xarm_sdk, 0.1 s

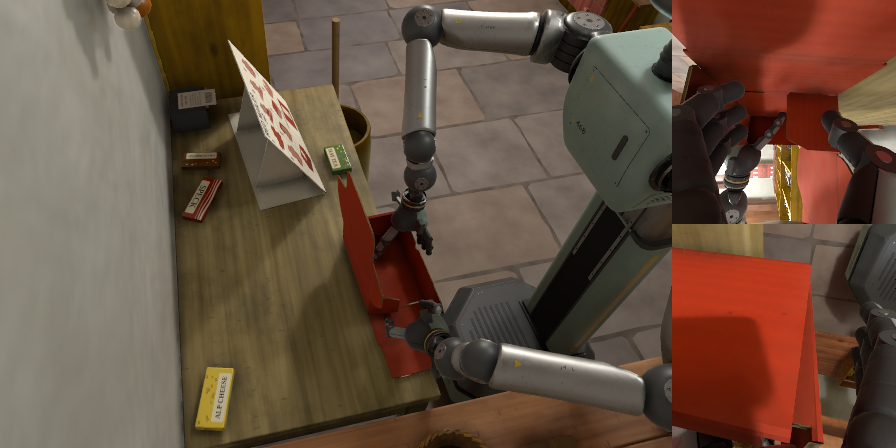R 488 -70 840, 16 22 -96, -97 -16 -20, 126, tips 0 -77 144, 23 74 146, 0 74 146, -23 74 147. L 544 143 886, 8 -74 -67, 100 7 4, 70, tips 0 45 145, 23 -43 146, 0 -43 146, -23 -43 146. Base. Camera 837 644 1961, -14 -59 -79, -97 23 1
right.set_servo_cartesian([488.4, -70.3, 840.1, -168.5, 10.6, -78.6])
right.set_gripper_position(850)
right.move_thumb(0.0, -76.9, 144.4)
right.move_index(23.0, 73.8, 146.5)
right.move_middle(0.0, 74.4, 146.2)
right.move_ring(-23.0, 74.3, 146.5)
left.set_servo_cartesian([544.1, 142.8, 886.3, 176.7, 47.9, 91.5])
left.set_gripper_position(474)
left.move_thumb(0.0, 45.2, 145.0)
left.move_index(23.0, -43.2, 146.4)
left.move_middle(0.0, -42.8, 146.3)
left.move_ring(-23.0, -42.8, 146.3)
base.move(0.0, 0.0, 0.0)

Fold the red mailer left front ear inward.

right.set_servo_cartesian([483.9, -71.9, 824.0, -173.8, 10.2, -78.8])
right.set_gripper_position(800)
right.move_thumb(0.0, -55.0, 151.4)
right.move_index(23.0, 74.2, 147.2)
right.move_middle(0.0, 74.3, 146.2)
right.move_ring(-23.0, 74.2, 146.6)
left.set_servo_cartesian([534.4, 187.7, 885.3, 179.0, 47.6, 91.2])
left.set_gripper_position(480)
left.move_thumb(0.0, 46.1, 144.9)
left.move_index(23.0, -43.5, 146.4)
left.move_middle(0.0, -42.7, 146.3)
left.move_ring(-23.0, -42.7, 146.3)
base.move(0.0, 0.1, 0.0)
